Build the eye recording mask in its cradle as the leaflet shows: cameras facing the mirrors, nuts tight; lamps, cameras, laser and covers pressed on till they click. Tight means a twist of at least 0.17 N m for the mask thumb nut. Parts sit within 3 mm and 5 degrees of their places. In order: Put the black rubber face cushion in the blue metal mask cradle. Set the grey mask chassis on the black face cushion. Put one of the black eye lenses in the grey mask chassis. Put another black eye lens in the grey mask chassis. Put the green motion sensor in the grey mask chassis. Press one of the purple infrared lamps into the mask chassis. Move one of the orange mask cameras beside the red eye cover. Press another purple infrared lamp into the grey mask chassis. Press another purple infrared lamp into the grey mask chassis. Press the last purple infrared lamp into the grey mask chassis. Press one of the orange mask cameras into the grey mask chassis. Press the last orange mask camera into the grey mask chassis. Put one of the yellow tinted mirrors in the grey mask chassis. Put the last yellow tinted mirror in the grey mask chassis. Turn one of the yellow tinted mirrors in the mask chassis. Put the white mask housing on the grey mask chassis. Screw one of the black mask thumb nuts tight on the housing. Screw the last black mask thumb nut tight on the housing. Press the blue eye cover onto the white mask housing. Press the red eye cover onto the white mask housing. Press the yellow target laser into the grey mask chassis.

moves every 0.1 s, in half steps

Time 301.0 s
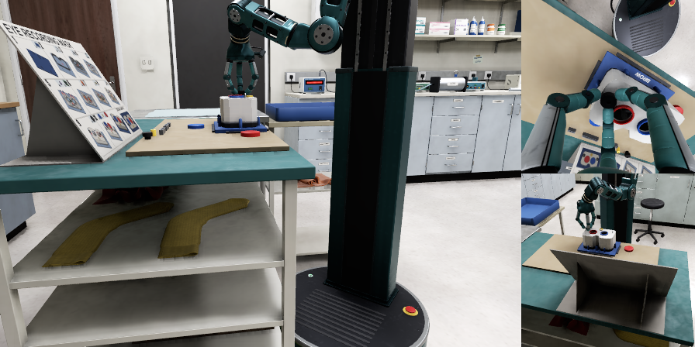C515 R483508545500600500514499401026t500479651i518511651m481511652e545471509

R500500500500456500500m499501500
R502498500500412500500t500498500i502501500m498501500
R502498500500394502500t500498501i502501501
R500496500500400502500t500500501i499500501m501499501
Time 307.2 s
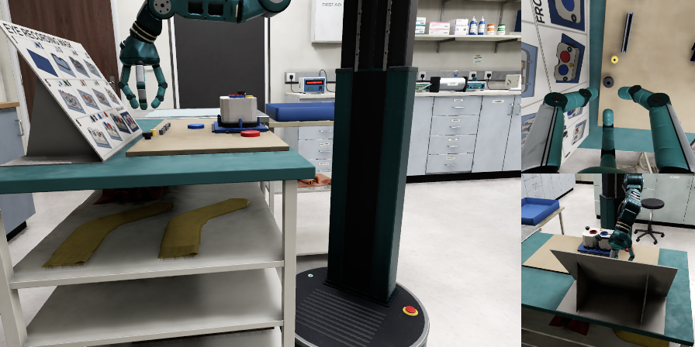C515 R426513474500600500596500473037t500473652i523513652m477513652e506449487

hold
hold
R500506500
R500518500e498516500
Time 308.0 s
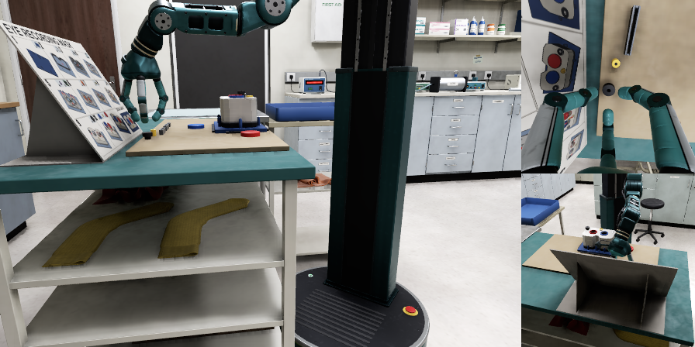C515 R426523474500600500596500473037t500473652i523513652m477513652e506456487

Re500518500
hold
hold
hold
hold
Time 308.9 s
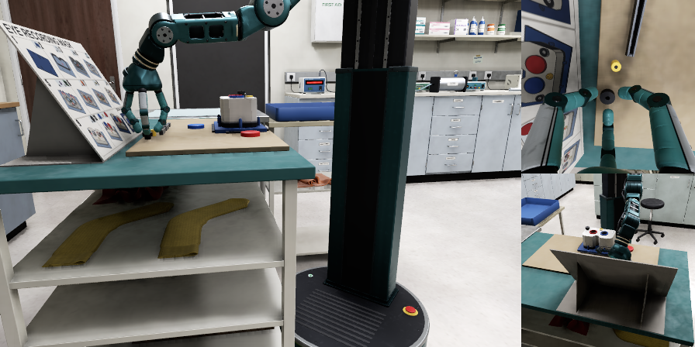C515 R426530474501600500596499473037t500473652i523513652m477513652e504457487

R500516500
R500506500
hold
Rt500503500i498499500m502499500
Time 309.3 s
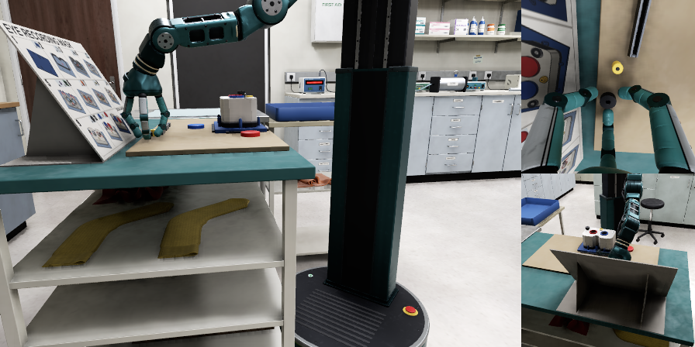C515 R426532474501600500596499473037t500473652i523513652m477513652e504456487

Rt500508500i493496500m507496500
Rt500501500i499499500m501499500
Rt500505498i493496498m507496498
Rt500504500i498499500m502499500
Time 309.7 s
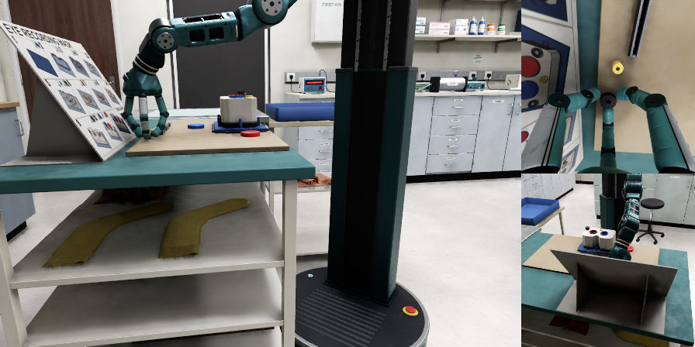C515 R426532474501600500596499473026t500479652i518510652m482511652e504456487

Rt500504500i497498500m503498500
Rt500498501i500500501m499500501
Rt500502498i495497497m505497497
Rt500507496i489494494m511494494
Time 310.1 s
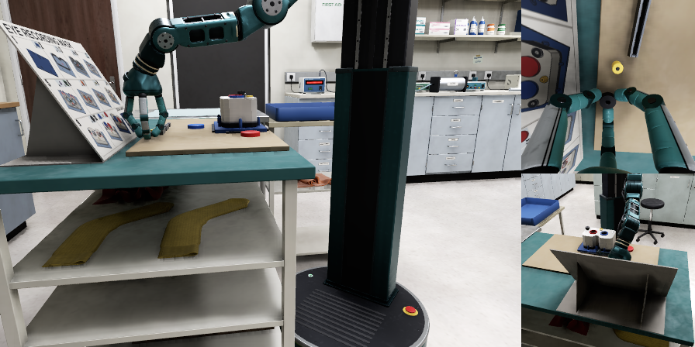C515 R426532474501600500596499473022t500480652i516509651m483510651e504456487

Rt500510495i487493493m513493493
hold
Rt500509496
Ri488493494m512493494
Rt500509496
Rt500510496
Rm513493494
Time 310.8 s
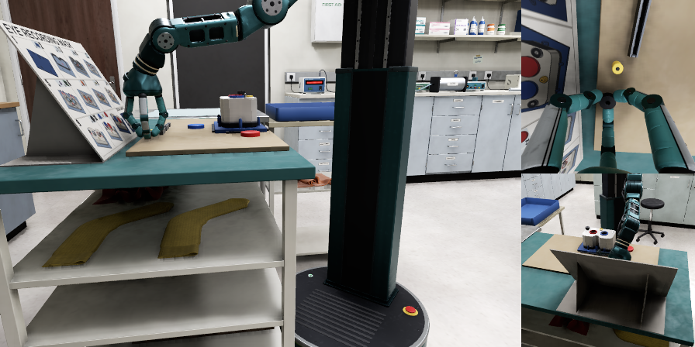C515 R426532474501600500596499473019t500481651i515509651m484509651e504456487

hold
Ri487492493
hold
hold
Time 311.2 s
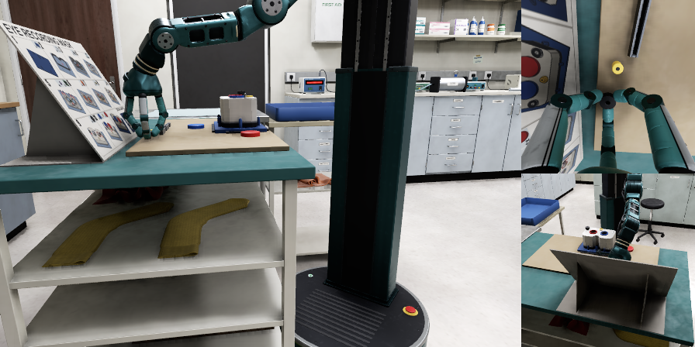C515 R426532474501600500596499473019t500482651i515509651m485509651e504456487

R508480503
R518458510
R533440519
R548430527
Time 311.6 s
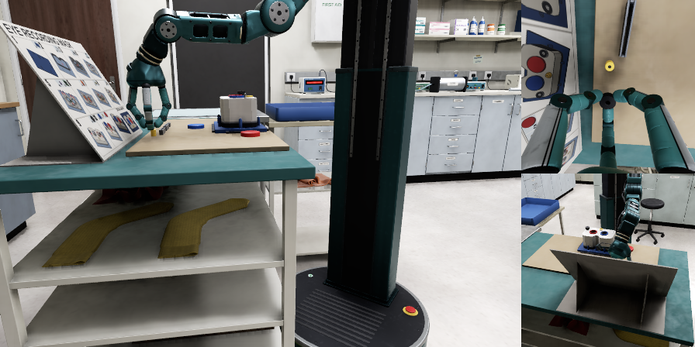C515 R429524476500600500596500473019t500482651i515509651m484509651e510462489

R561420532500502498500
R568410537500502498500
R575412542500502498500
R584424547500502498500
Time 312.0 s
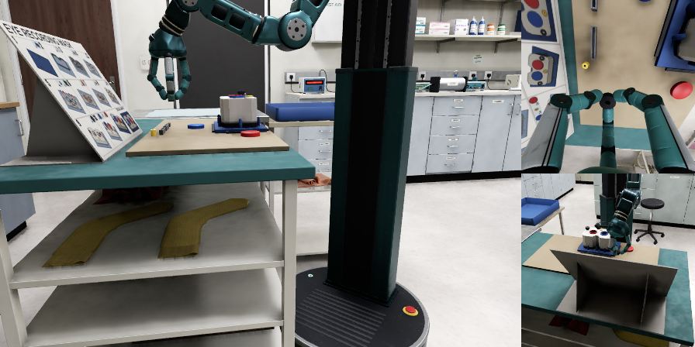C515 R443506483499600499596500471019t500482651i515509651m484509651e521470493

R595448553
R606472559500502498500
R612490563
R612498563
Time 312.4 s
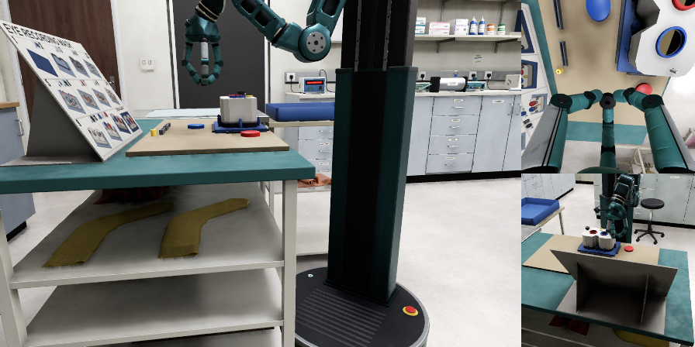C515 R464499495499600499595501470019t500482651i515509651m484509651e536478499

R608504561501502496500
R603506558
R581514545500502498500
R553524531500502498500
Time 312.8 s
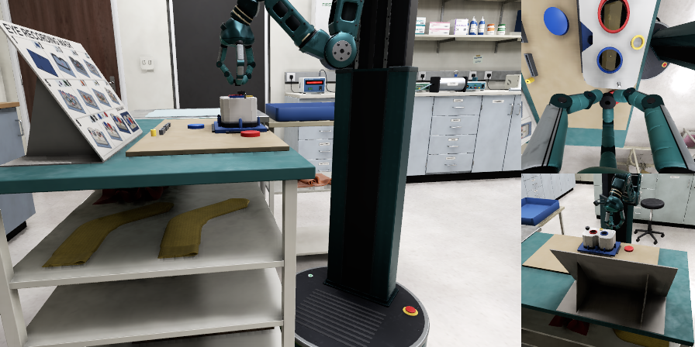C515 R485500506500600499595500469019t500482651i515509651m484509651e555482504

R527522516
hold
hold
hold
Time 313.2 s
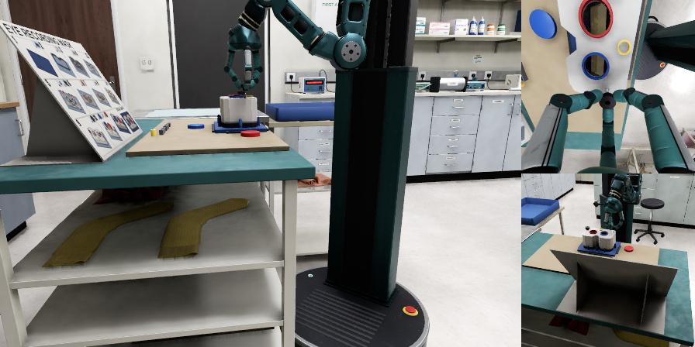C515 R489503508500600499595499469019t500482651i515509651m484509651e559482504

R498510500
R500520500498502500500i488493494m513492493
R500524500
R500520500498500502500
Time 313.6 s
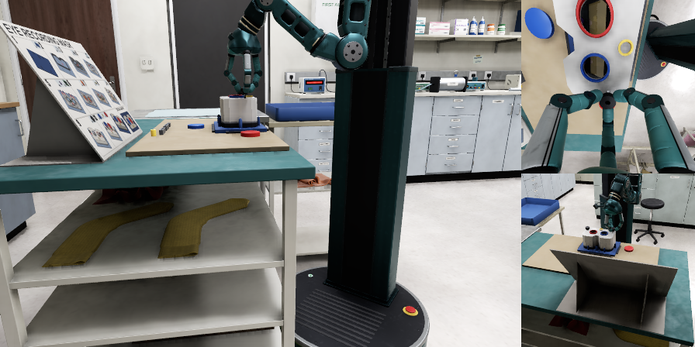C515 R488506508501600498595499468019t500482651i515509651m485509651e561482504

R500512500
hold
hold
R500502498502548498500
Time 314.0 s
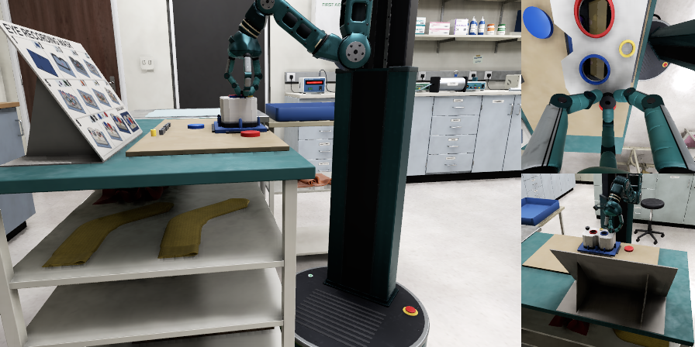C515 R488507508499600498595500468019t500482651i515509651m485509651e563482504

R500502500504598497500
R500502498504620497500
R500502500502614498500t500508497i491495496m510494495
R500502500502574500500t500503499i497498499m504498499
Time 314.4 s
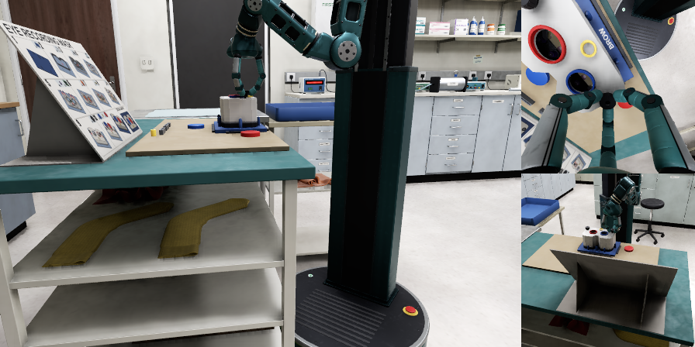C515 R488507508500600499548499412019t500482651i515509651m485509651e554482502

R500502500502530500500t500499500i501500500m499500500
Rt500498500m499501500
Ri501500500
hold
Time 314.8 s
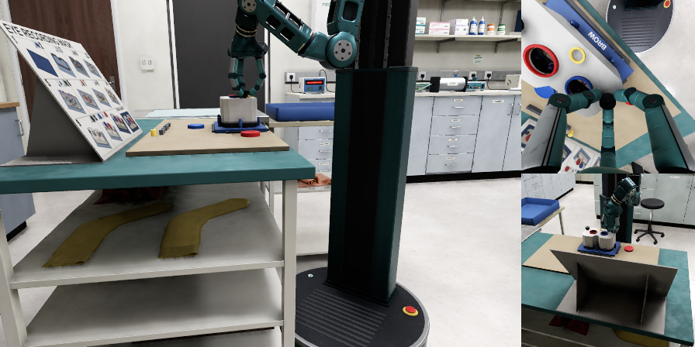C515 R488507508499600500536500407023t500479651i516510651m483510651e552482502

R500500500500492498500
R500500500500452498500
R500500500500408500500
R502498500500384500500i499500499
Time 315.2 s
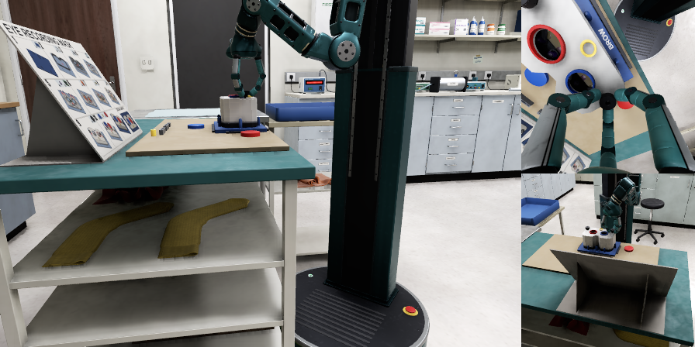C515 R488508508501600500564499423024t500479652i517510652m483510651e556482503

R502498502498388502500t500498501i502501501m500500501
R498498500498426502500t500501500i498499500m502499500
R498500500500476502500t500507497i492495496m508495496
R498500498500540500500t500512495i485491492m515492492
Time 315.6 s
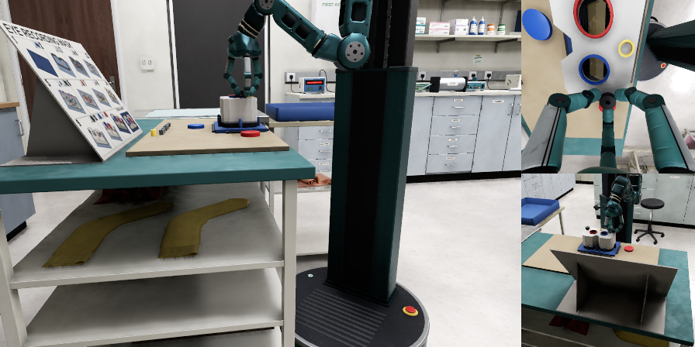C515 R488507508501600500594500467022t500480651i516509652m484509652e562482504

R500500500500592500500t500509496i488493494m512493494
R500500500500618500500t500509496i488493494m512493494
R500500500500616502500t500507497i491495495m509495495
R500498500500576500500t500502499i497498498m503498498
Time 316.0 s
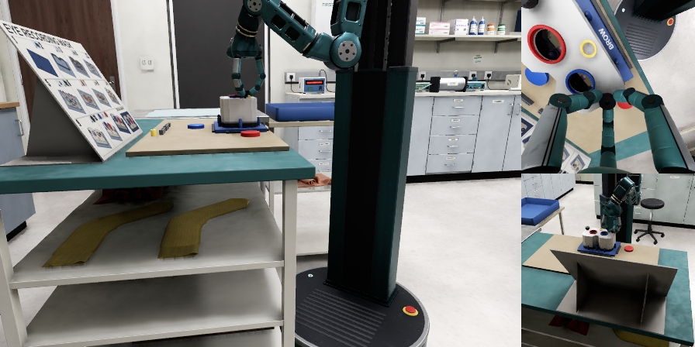C515 R488507508500600499548500412019t500481651i515509651m485509651e554482502

R500498500500522500500t500499500i501500500m499500500
R500500500500458498500t500499500
R500500500500408500500
R500500500500384500500
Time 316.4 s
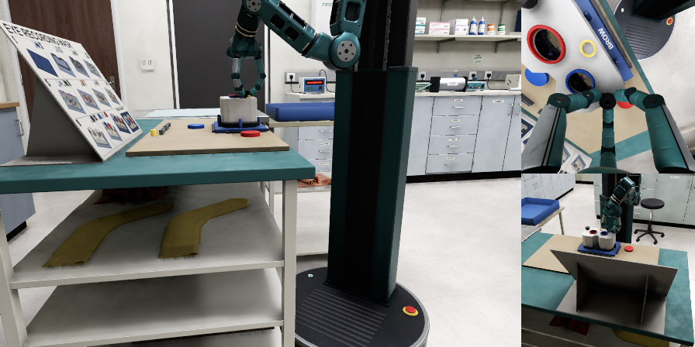C515 R488507508501600499564499423023t500479651i517510651m483510651e556482503

R500498500500388502500t500499500i500500501
R500498500500426502500t500504499i494496498m506496498
R500500500500474502500t500509496i488493494m512493494
R500500500500540500500t500511495i486492492m514492492
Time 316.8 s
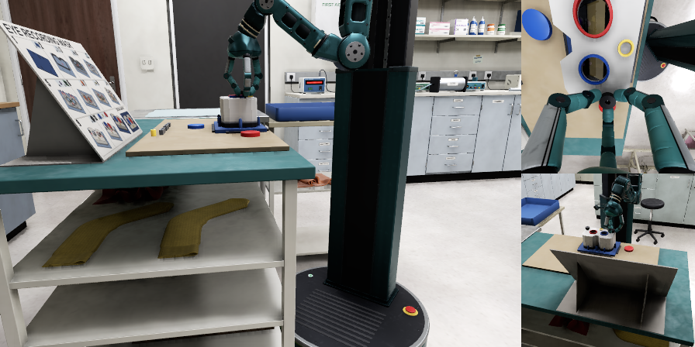C515 R488507508501600500594499467021t500480651i516509651m484509651e562482504

R500500500500592500500t500511496m514492493
R498500500500618500500
R498500500500616500500t500508497i490494495m510494495
R500500500500576500500t500502499i497498499m504498499
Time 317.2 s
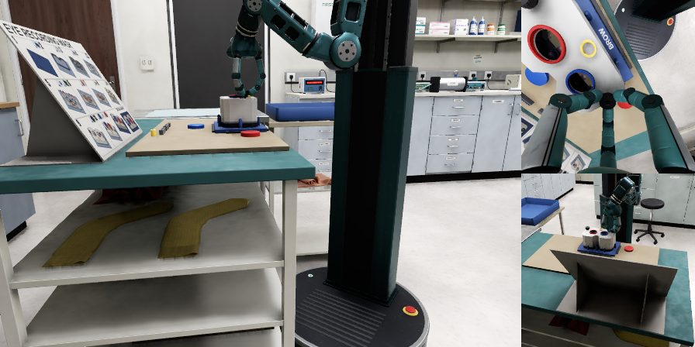C515 R488507508500600499548499412019t500481651i515509651m485509651e554482502

R500500500502522500500t500499500i501500500m499500500
R500500500502456500500
R500500500500408500500
R502500502500386500500t500500499
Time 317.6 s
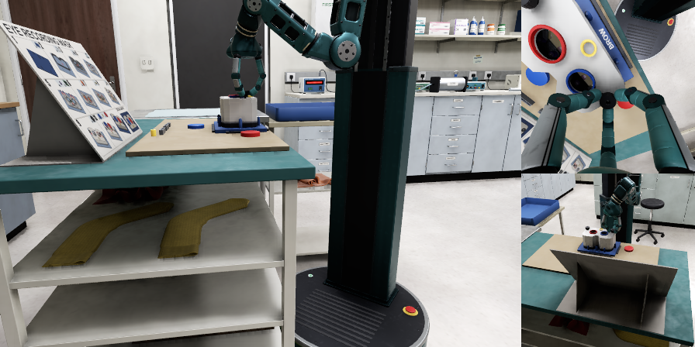C515 R488507508500600500564500423023t500479651i517510651m484509651e556482503

R500500502500388500500t500498501i502501501m500500501
R498498500500424502500t500502500i497498499m504498499
R498498500498474502500t500508498i490494496m510494496
R500500500498540500500t500512495i485491492m515491492
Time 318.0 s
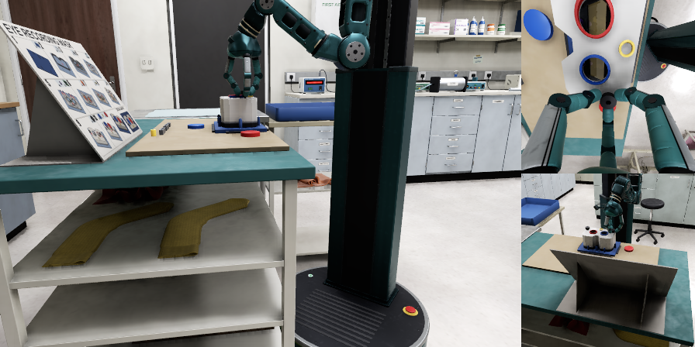C515 R488507508500600500594500467021t500481651i516510651m484509652e562482504

R502502500500594500500t500508496i488493494m512493493
R500500500500620500500t500506497i491495495m510494494
R500500500500616500500t500505498i493496497m508495496
R500500500500574500500t500502499i497499499m503498499
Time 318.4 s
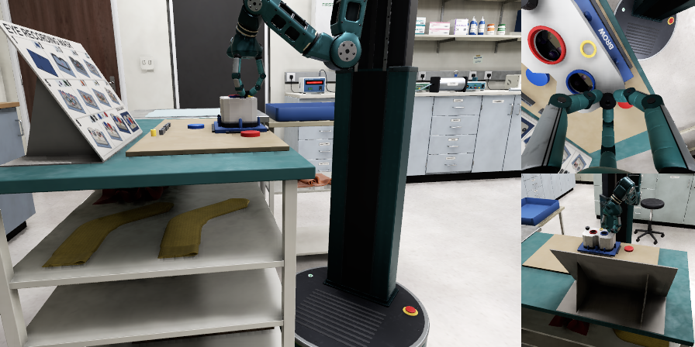C515 R488507508500600499547500412020t500481651i515509651m485509651e554482502

R500500500502520500500t500499500i501500500m500500501
R500500500500456498500m499501500
R500500500500408498500t500499500i501500500
R500500500500384500500
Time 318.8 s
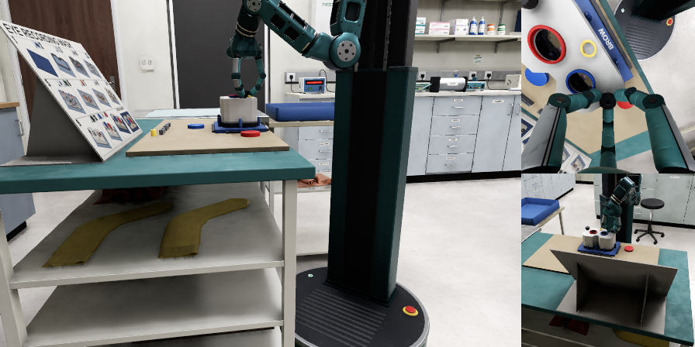C515 R488507508501600499564499423023t500480651i517510651m483510652e556482503

R500498500500388502500t500499501m502499500
R500498500500424502500t500504499i494496497m507496497
R500500500500474502500t500509497i488493494m513492494
R500500500498540502500t500509496i488493494m514492493
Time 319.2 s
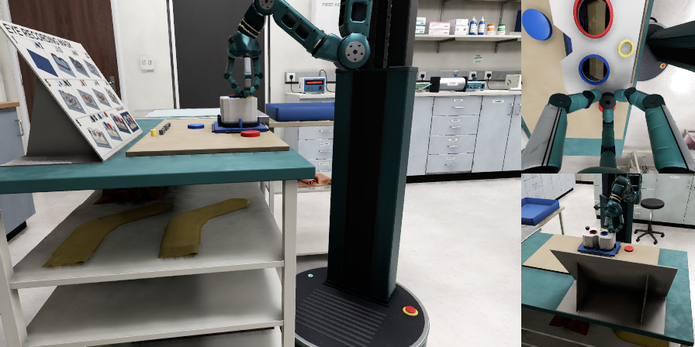C515 R488507508501600500594500467021t500480651i516509651m484509652e562482504

R500500500498594500500t500506497i491495496m510494495
R498500500500618500500t500507497i491495496m511494495
R498500500502616500500t500505498i493496497m509495496
R498500500502574500500t500502500i497498499m503498499
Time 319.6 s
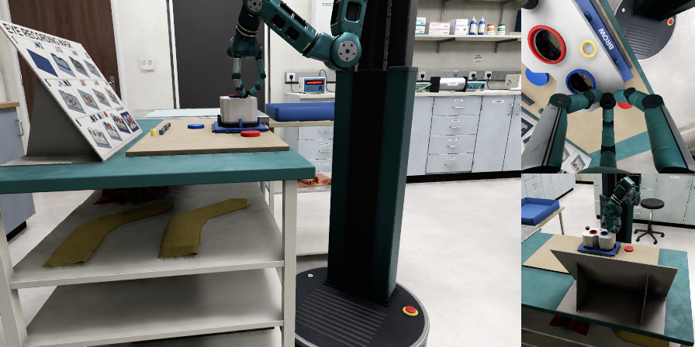C515 R488507508500600500548500412020t500481651i516509651m485509652e554482502

R500500500500522500500t500499500i500500499m499500500
R500500500500456500500t500498500i501500500m499501500
R500500502500408498500
R500500502500384500500
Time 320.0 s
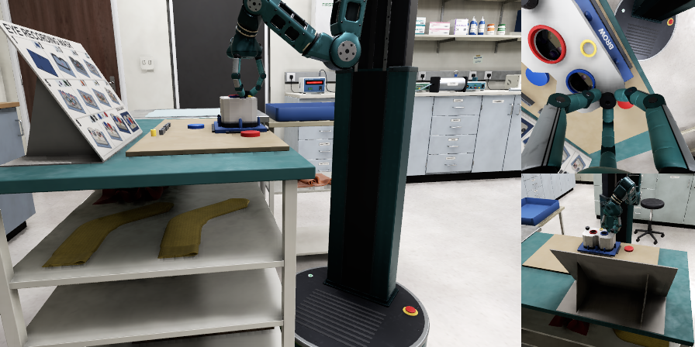C515 R488507508501600500564499423024t500479651i517510651m483510652e556482503

R500500500500388502500t500501501i502501501m499500500
R500498500500426502500t500501500i499499500m503498499
R498498500500474502500t500505498i492496497m509495496
R500500500498540500500t500510495i485492493m515491492
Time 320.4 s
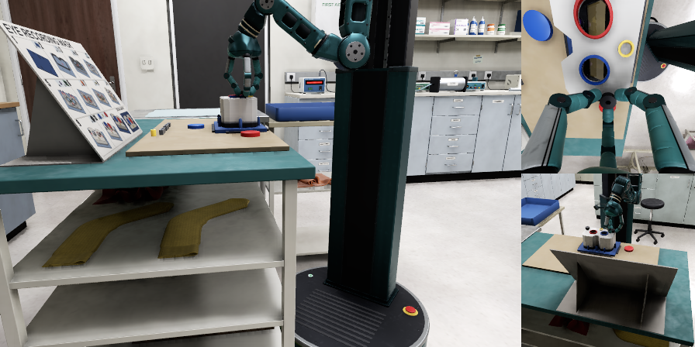C515 R488507508500600500594500467022t500480651i517510652m484509652e562482504

R500502500498592500500t500507497i490494495m511494495
R500500500500618500500m511493494
R500500500500616500500t500508497i490494495m513493494
R498500500500576500500t500509496i488493493m514492492
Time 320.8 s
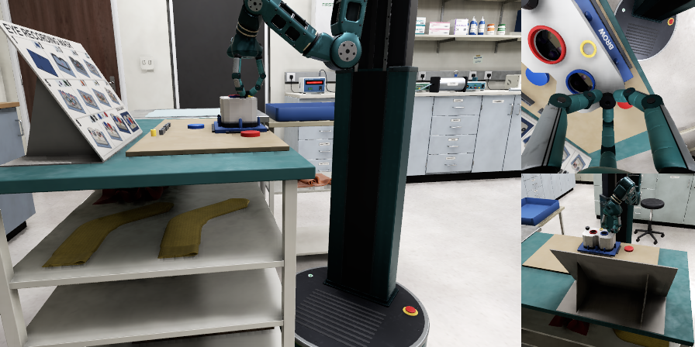C515 R488507508500600499548500412020t500481651i515509651m485509651e554482502

R498500500502530500500t500510496i487493493m515491492
Rt500509496
Rt500507497i489494495m512493494
Rt500504498i494496497m508495496
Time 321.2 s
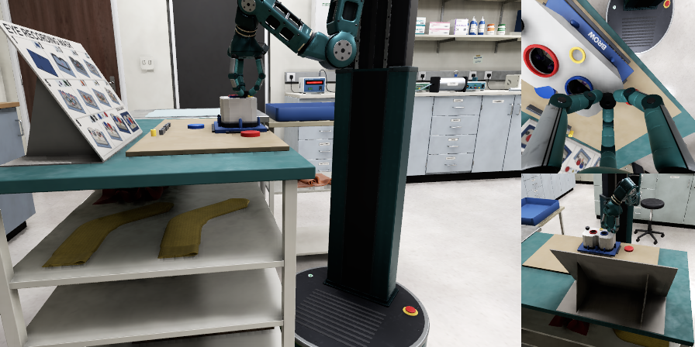C515 R488507508500600500536500407019t500482651i515509651m485509651e552481502

Rt500501499i498499499m503498499
R500500500500492500500t500499500i501500500m499500500
R500500500498450498500t500499500
R502500502498406498500
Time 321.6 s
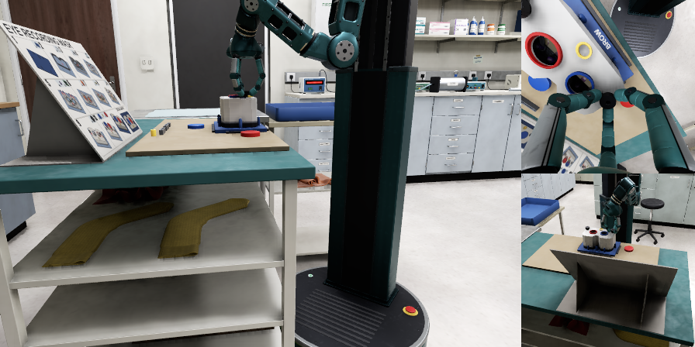C515 R488507508501600499557499418023t500480651i517510652m484510652e553482502

R502500502500386500500
R500500500500390502500t500498501
R500498500500424502500t500503499i495497498m506496497
R500498500500474502500t500507497i490494495m512493494
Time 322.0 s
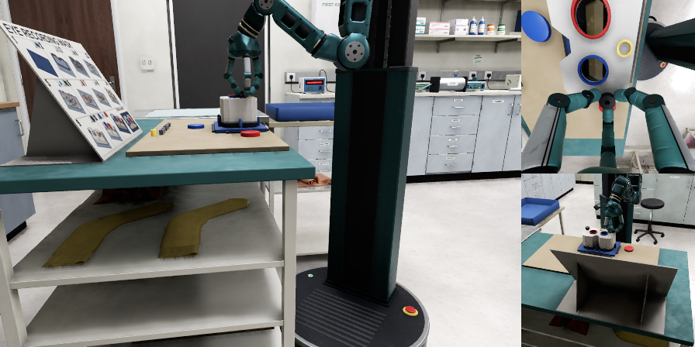C515 R489507508501600500595499468022t500479651i516509651m484509652e562482504

R500500500498540502500t500510496i488493494m513492493
R500502500498592500500
R498500500500618500500m513493493
R498500500502616500500t500507497i492495496m510494495
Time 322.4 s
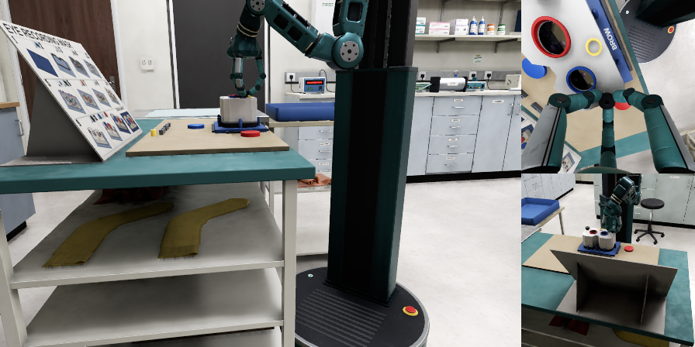C515 R489507508500600499556499417020t500480651i514508651m484509651e557482503

R498500500502576500500t500502499i497498499m504498499
R498500500500522500500t500499500i501500500m499500500
R500500502500458498500
R500500502500408498500
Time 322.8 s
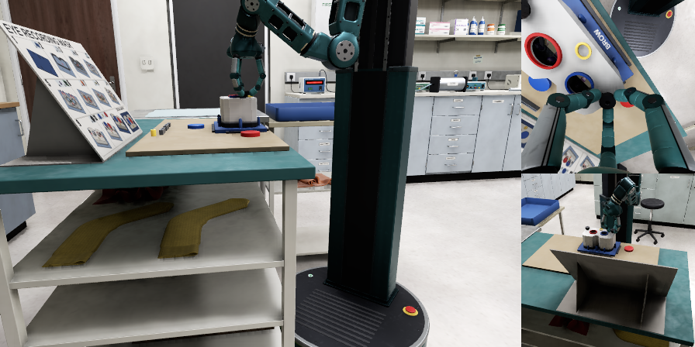C515 R488507508501600500556499417023t500479651i516509651m483510652e554482502

R500500502500384500500
R500500500500386502500t500500501i502501501m498501501
R500498500500426502500i499500500m501499499
R500498500500474502500t500504498i493496497m508496496
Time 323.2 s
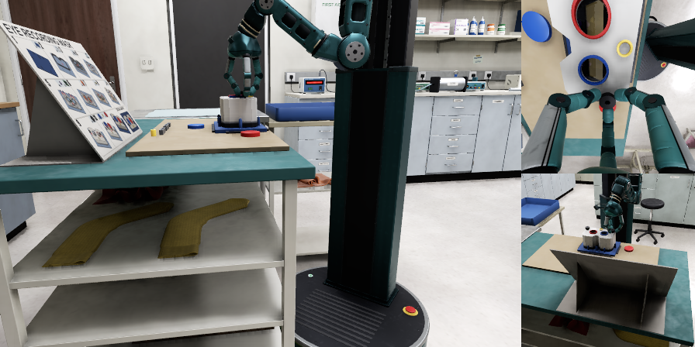C515 R488507508500600500594500467024t500479652i517510652m483510652e562482504

R500500500498540500500t500510496i486492493m515492493
R500502500500592500500m513492494
R498500500500620500500
R498500500500616500500t500507497i491495495m510494495
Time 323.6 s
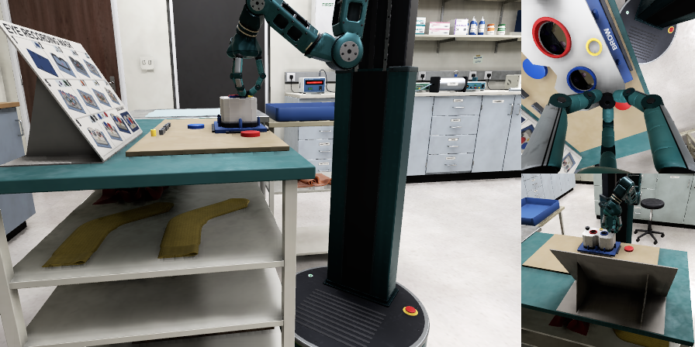C515 R488507508500600499556499417019t500481651i515508651m485509651e557482503

R498500500500574500500t500502499i497498499m504498499
R498500500502522500500t500499500i501500500m499500500
R500500500502458498500
R500500500500408498500t500499500
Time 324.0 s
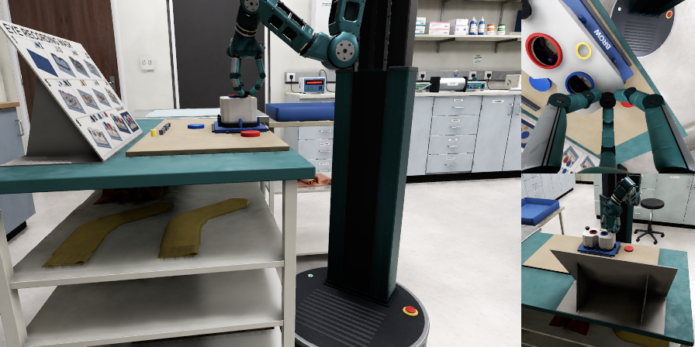C515 R488507508501600500556500417023t500479651i517510651m483510651e553482502

R502500502500384500500
R500500502500388502500
R500500500500424502500t500505498i493496497m507496497
R500500500498474502500t500509496i488493494m513492493
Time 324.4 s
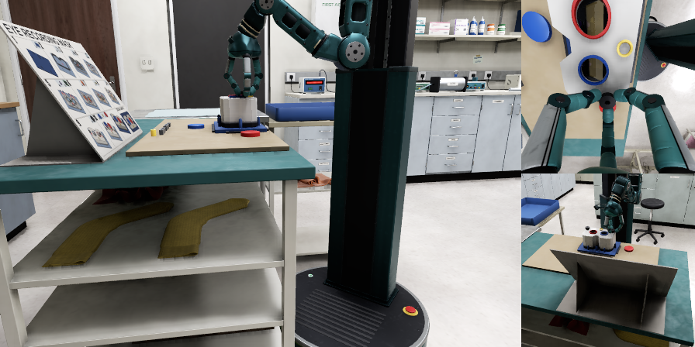C515 R488507508500600500595500468022t500480651i516509651m484509651e562482504

R500500500498540500500m513493494
R500500500500594500500
R498500498500618500500t500509497m512493494
R498500500500616500500t500507497i491495495m510494495
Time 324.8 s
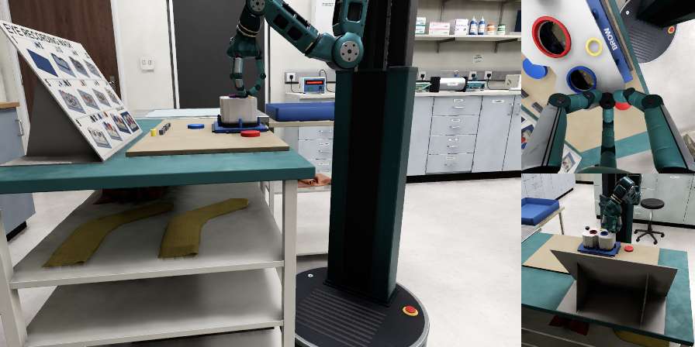C515 R488507508500600499556500417020t500481651i515509651m485509651e557482503

R498500500500574500500t500502499i497498498m503498498
R500500500502522500500t500499500i501500500m499500500
R500500500500458498500
R500500500500408498500
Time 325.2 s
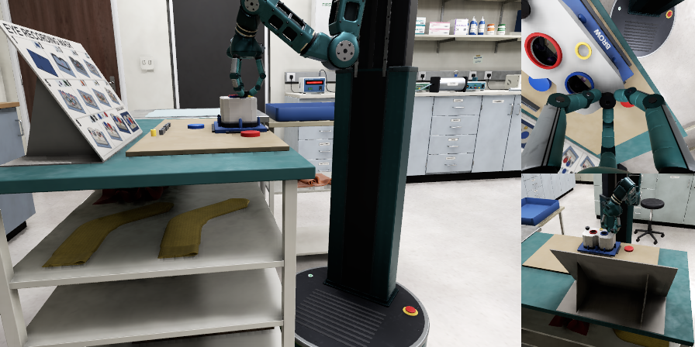C515 R488507508501600499556499417023t500479651i517510651m483510651e554482502

R500500502500384500500
R500498502500388502500t500497501i503501501m500500501
R500498500500426502500t500501500i497498499m504498499
R500500500500474502500t500507498i491495496m510494495
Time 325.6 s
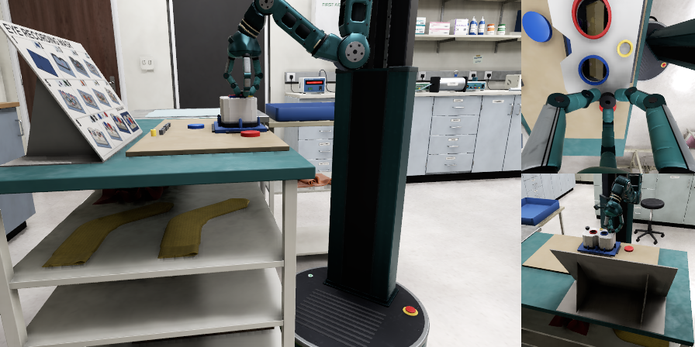C515 R488507508500600500595500467023t500479651i517510651m484509652e562482504

R500502500498540500500t500512495i485491492m515491491
R500500500498594500500m514492492
R500500500500620500500t500508497i489494495m512493494
R500500500502616500500t500506497i491495496m509495495
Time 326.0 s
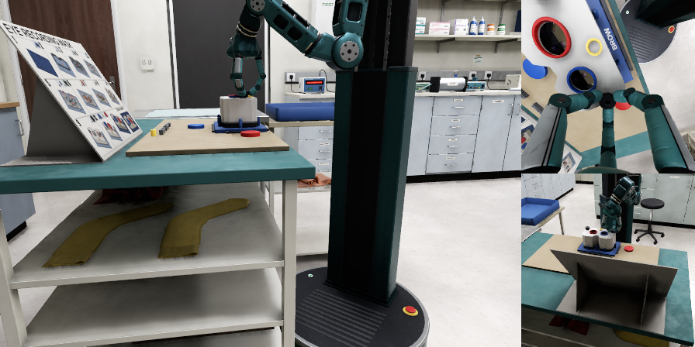C515 R488507508500600499556500417019t500481651i515509650m485509651e557482503

R498498500502574500500t500502500i497498499m503498499
R500500500500520500500t500499500i501500500m499500500
R500500500500456498500
R500500502500408498500
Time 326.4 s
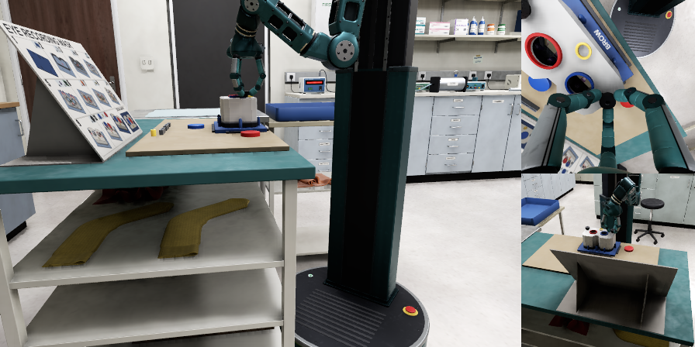C515 R488507508501600500556499417023t500480651i517510651m483510651e553482502

R500500500500384500500
R500500500500388502500t500499501
R500498500500424502500t500504499i494497498m507496497
R500498500498474502500t500509496i488493494m513493494
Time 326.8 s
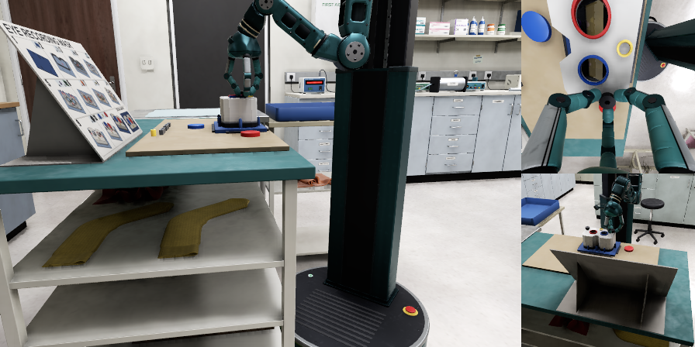C515 R488507508501600501595499468022t500480652i516509651m484509651e562482504

R500500500498540502500
R500500500500594500500t500506497i492495496m509495496
R498500500500618500500t500507497m510494495
R498500500500616500500t500506498i494496497m508495496
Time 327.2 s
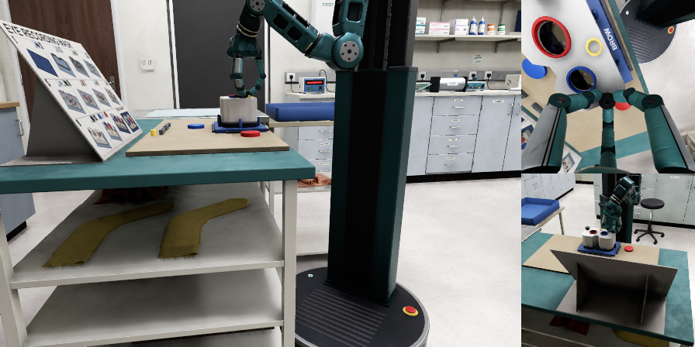C515 R488507508500600499556499417020t500480651i515509651m484509651e557482503

R498498500500576500500t500502499i498499499m503498499
R498498500502522500500t500499500i500500499m499500500
R500500500500456498500i500500499
R502500500500408498500
